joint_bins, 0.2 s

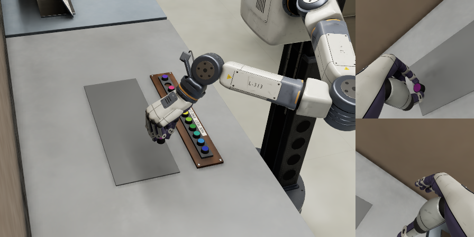R joints 99 26 -68 87 -116 97 -126, 626 -94 336, 0 0 -100, 100 0 0, 96, tips 15 -12 123, 21 106 124, 4 106 125, -13 107 122, -28 104 102. L joints 56 71 -57 113 55 -65 43, 546 342 91, 1 0 -100, -100 0 -1, 7, tips 15 -30 124, 16 -61 126, 7 -44 66, -10 -40 58, -21 -40 53. Torso joints 689. Camera 842 1191 887, -29 -72 -63, -94 33 5

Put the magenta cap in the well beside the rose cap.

128 128 128 128 128 128 128 255 128 128 128 128 128 128 128 128 128 128 128 128 128 128 128 130 117 128 149 116 106 152 0 128 128 128 128 128 128 128 127 127 128 127 127 128 128 127 128
